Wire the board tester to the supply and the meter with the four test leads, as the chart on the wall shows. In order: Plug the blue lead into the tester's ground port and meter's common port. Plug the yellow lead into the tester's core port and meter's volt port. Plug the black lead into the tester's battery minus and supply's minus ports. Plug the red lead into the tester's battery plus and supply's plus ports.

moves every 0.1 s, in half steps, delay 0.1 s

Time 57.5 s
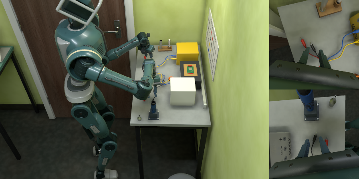C544 R503831571504594466401500488032e489761517 L504829675519593531585500447032e424805643

R500510500 L500510504504468502493e514498500
R500510500 L502510502504466500500e516496498
R500508500500498500500 L502508502504464500497e516496500
R500508500 L500510502504464500500e518494496
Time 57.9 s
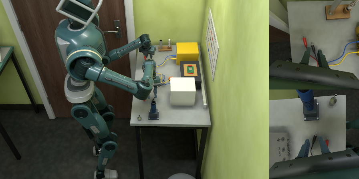C544 R503833571503594466401499488032e489762518 L504831675512592536595500467025e427805643

R500514500 L500514502504466500500e516496500
R500528500 L498526500504476500500e506498499
R500542500 L498538500502484500500e500500498
R500538500 L500536500
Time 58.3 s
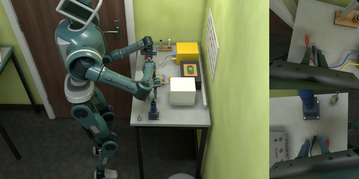C544 R503837571504594466401499487032e489764518 L504834675504591541600500490022e430804643

R500528500 L500526500500498500500
L500514500
R500504500
hold
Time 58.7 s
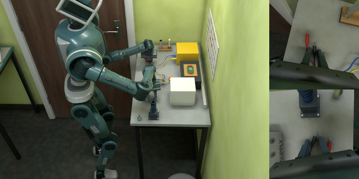C544 R503842570504594466401499487032e488766520 L504840676502591541600500494021e429804642

R500504500500500500468 L500500500500500500479
hold
hold
hold
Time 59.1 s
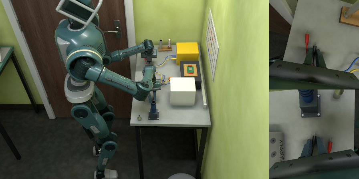C544 R504842571505594466401500487015e488766520 L504840676502591541600500494012e429804642

hold
hold
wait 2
R498494500500492502500 L502486500500510500500
R500482500502482500500 L506472499500520500500
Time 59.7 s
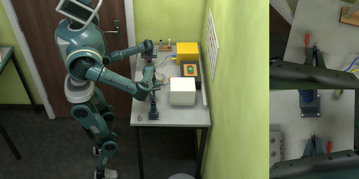C544 R503842571505594466401500487011e488766520 L504840675502591541600500493011e429804642

R506468501502474498500 L518462496500530500500
R510464503502470498500 L529460493500536500500
R513462505502468498500 L539462490498538500500
R517462504504468498500 L545464489498538500500
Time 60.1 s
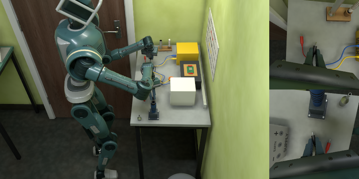C544 R505836571512594469405501467011e489762517 L509832674511591539596501471011e430804645

R519464504504468498500 L549464487500538498500
R521466506502468498500 L549466487500538498500
R521464508502468498500 L549468487498538498500
R519464506504468498500 L549468487498538500500
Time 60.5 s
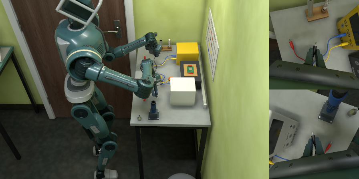C544 R509828572520595474416504446011e491757514 L519824671522591534584500445011e435802649

R519464506504466498500 L551466484500538500500
R519464508504466498500 L548466483500538498500
R519466508502468498500 L546468483498538498500
R519468510502468498500 L544470481498538498500
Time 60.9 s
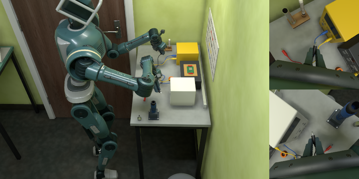C544 R513821574527595483432506427011e492751511 L529817668531591527565501424011e442798652

R520472514504468498500 L539476472500538500500
R516480520504468498500 L534484462500538500500
R515490529504468496500 L527492455500538498500
R514500535504466496500 L521498449498538498500
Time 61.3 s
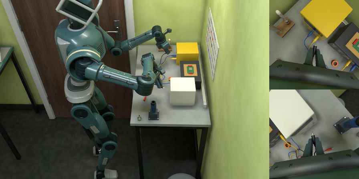C544 R517815577532594492451509413011e492746509 L537813661536591517541501409011e448795654

R512508535504466498500 L518506446498538498500
R509516531504468498500 L516514444498538500500
R507524527504468498500 L514522448500538500500
R507528523502470498500 L511526456500536500500
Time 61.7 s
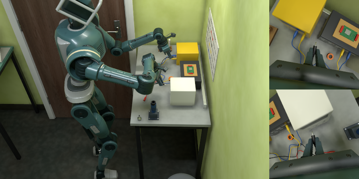C544 R519818584535594502474512404011e493746511 L541815649540592506514500401011e449794653

R504526516502474498500 L507526469498528500500
R501520508502482498500 L504522483498520498500
R500510502502490500500 L501516494500512498500
R500504500 L500508498500506500500
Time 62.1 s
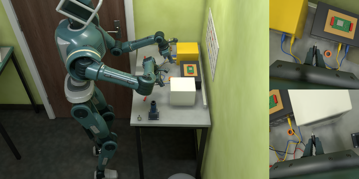C544 R520823587535593509491513401011e493748511 L542820644541591498494500400011e449794653

R500502500500498500500 L500502500
hold
hold
hold
R504510500 L504510502
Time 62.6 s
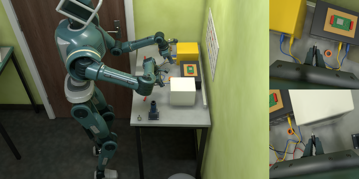C544 R520823587535593510492513401011e493748511 L542821644540591497493500400011e449794653

R506522499 L510524503
R510538499 L518538502
R514548498502498498500 L522546502500502500500
R514540498 L518540502
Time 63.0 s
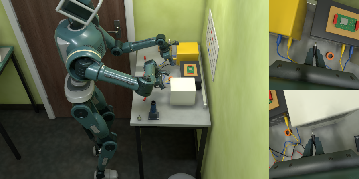C544 R522829587535593510492514401011e492750511 L545826644540592497493500400011e449794653

R512526499 L514524500
R512512499 L512510501
R514504498 L514504500
R516500498 L516502498
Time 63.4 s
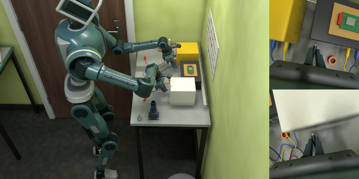C544 R524834587536593511493514401011e491754512 L548831644540592497492500400011e451792652

R516500500 L516498500
L512498501
R508498499
hold
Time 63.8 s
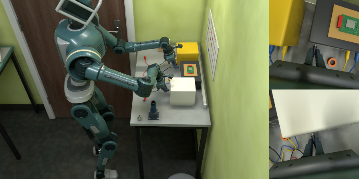C544 R526834587535593511493514401011e492754513 L550831644539592497492500400011e454791652

hold
R514498498 L514498500
R522498500 L522498500
R528498499 L528498499
R532498498500502498500 L530498499
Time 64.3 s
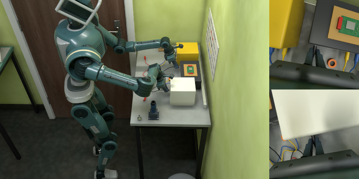C544 R527834587534593511493514401011e492753513 L552831644539592497492500400011e455790652

R530498499 L528498499
L526496499
R520498500 L520496500
R516498498 L512496501
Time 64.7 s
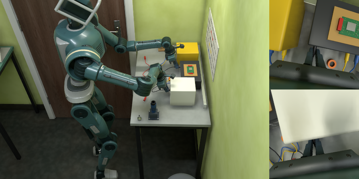C544 R528834587533594511493514401011e492753514 L552831644537593497492500400011e457788651

L510496499
R516498498 L512496499
hold
hold
L518496498499502494500
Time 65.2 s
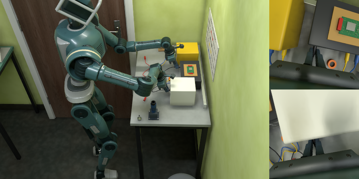C544 R528834587533594511493514401011e492753514 L552832644538592497492500400011e456789651

L524496499
L530496499499502494500
L534496498
L536496498
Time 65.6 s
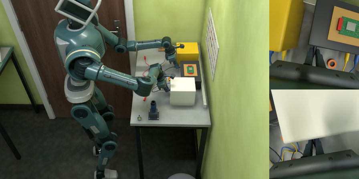C544 R528834587534594511493514401011e492753514 L552832644536593497491500400011e457788651

hold
L524496499
L514494500
hold
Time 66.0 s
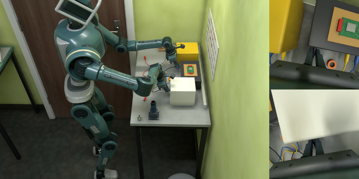C544 R528834587534594511493514401011e492753514 L553832644537593497491500400011e458787651

L514494498
hold
hold
R508498499500500498513 L508498499500500496513
R502498500500500500500 L502500502500500500500
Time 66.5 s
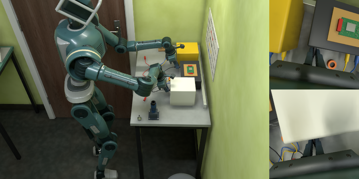C544 R528834587534594511493514401011e492753514 L553832644538593497491500400011e457788651

R492502501 L496504502
L494502501
R498500500
hold
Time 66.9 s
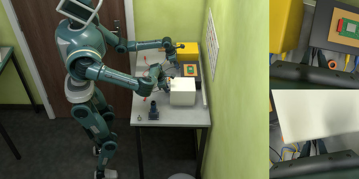C544 R528834587533594511493514401024e492753514 L553832644537593497491500400024e457788651

hold
hold
hold
hold
R498492498500508500500 L496486502500494500500
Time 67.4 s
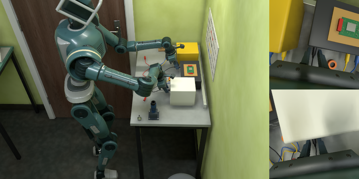C544 R528834587534594511493514401024e492753514 L553832644538593497491500400024e457788651

R496484496498516502500 L490474505500486502500
R491476495498526502500 L475470515500478502500
R483474494496532502500 L463476526500472500500
R475478491496536502500 L450486536500468500500
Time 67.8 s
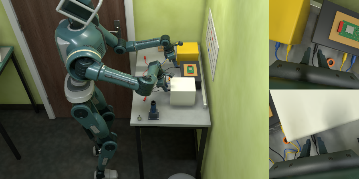C544 R527830586534594505479513403024e492752514 L549827646537593501503500400024e455790651

R469486489496538502500 L446492540500468502500
R464494488496538502500 L442498543500468502500
R461500490496536502500 L443500545500468502503
R457500491496536504500 L441502545500468502500
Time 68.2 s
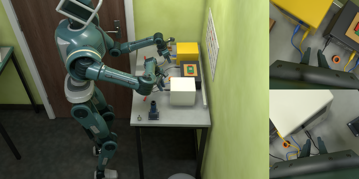C544 R520828583532595494453510412024e493753516 L537825655536593509527500404024e446796653

R456500489496536504505 L441500545502468502500
R456502489496536502500 L441500545502468502500
R456502489496538502503 L440500543500468502505
R456500489496538502500 L438502543500468502500
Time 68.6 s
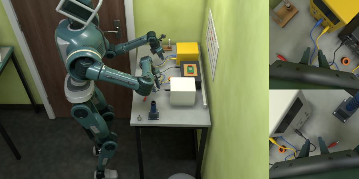C544 R510828581527595483431507428032e492755518 L524825665532593518549500413031e437801655

R456500489496536502500 L440500543500468502500
R456500489496536504500 L440500543500468502500
R457502491496538504500 L439500545500468502500e461510508
R459502490496536502500 L440502543500470502500
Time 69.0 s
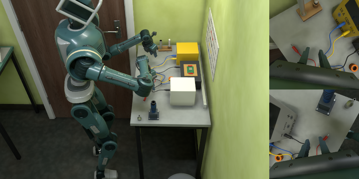C544 R501828579519595475414504450032e491759519 L511825674527593524568500427032e428804655

R461504490496536502500 L440502543500468502500
R465508492496536502500 L444504538500468502500
R471510493496532502500 L453508533502472500500
R481512496498524502500 L470512521502478500500
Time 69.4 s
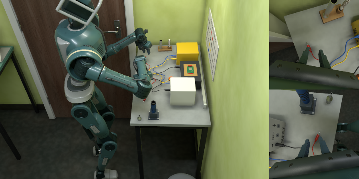C544 R493829577510594468403501474032e489763521 L499826683520593530583500444032e420805656

R492512499498518502500 L485516510500486502500
R498510500 L496512502500492502500
R500506500500504500500 L498508500
hold
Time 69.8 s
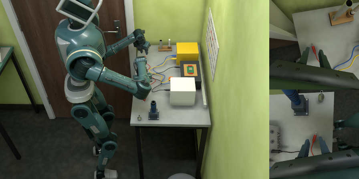C544 R491831577505594467401500485032e488765521 L496829685517593532588500452032e418806654

hold
hold
R502512500 L502512500
R504526500498498500500 L502526498
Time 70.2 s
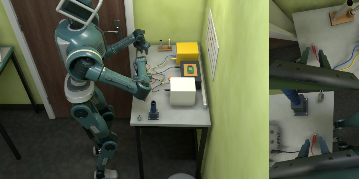C544 R491831577505594467401500485032e488766521 L496829685517593532588501452032e418806654

R502544500 L502544498498500498500
R502552500 L502552498
R500544500 L500544500
R500526502 L500526500
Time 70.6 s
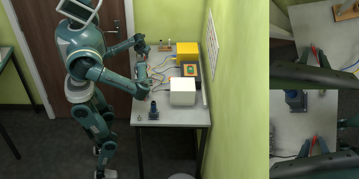C544 R492841577505594466401500484032e487769523 L497838685517593531588499452032e415807653

R500512500 L500512500
R500504500
hold
R500504500500500502468 L500502500500500502468
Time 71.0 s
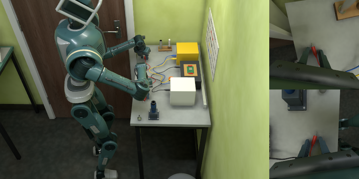C544 R492842577506594466401500484032e486770524 L497840685518593531588499452032e415807653

hold
L498502500500500500500
hold
hold
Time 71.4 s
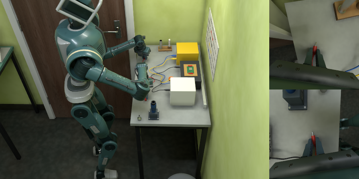C544 R492842577505594466401500484012e486770524 L497840685518593531588499452012e415807652

hold
hold
R498504498500500500500
hold
hold
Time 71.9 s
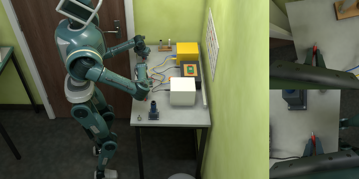C544 R492842577506594467401500484011e486770524 L497840685518593531588499452011e414807652

R498496498500494500500 L502488500500506500500
R500484498502486500500 L508472497498512500500
R510470499504476498500 L529456493498522498500
R516460498504468498500 L551450484498528498500
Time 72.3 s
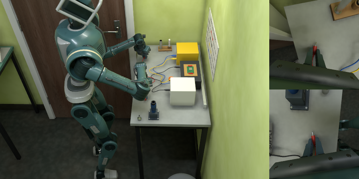C544 R492840577508594468403501477011e487769523 L498837684519594530585499447011e415807653

R524458497504462496500 L566450479498532498500
R530460497504462496500 L572456474498532498500
R536462498506462495500 L576456474498534498500
R538462498506464495500 L578456473498534498500
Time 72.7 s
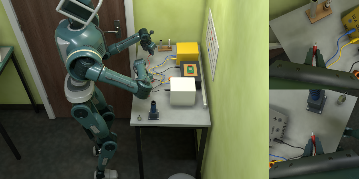C544 R498832577519595475412505452011e489762518 L512826679526594523570498429011e426804657

R538464498506464495500 L578458473498532498500
R536464498504462496500 L577458469498532498500
R536464496504462496500 L571462466498532498500
R536462496506464495500 L562468457498534496500
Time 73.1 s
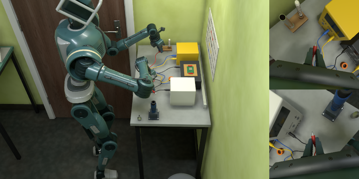C544 R505824576528595484429509430011e491754512 L528817673531594515551497414011e440798659

R536464496506464495500 L550476444498534496500
R535468492506462495500 L541482431498532498500
R531478487506462495500 L530492422498532498500
R528488481506464495500 L521502415498532498500
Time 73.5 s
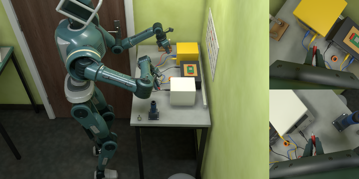C544 R513817575533594497451514414011e491747505 L538813660535594506529495404011e449793657

R524502477506462495500 L516510412496534498500
R519514476504462496500 L517516414498532498500
R516524478504466496500 L516520422498530498500
R512528483504470498500 L513522434498526498500
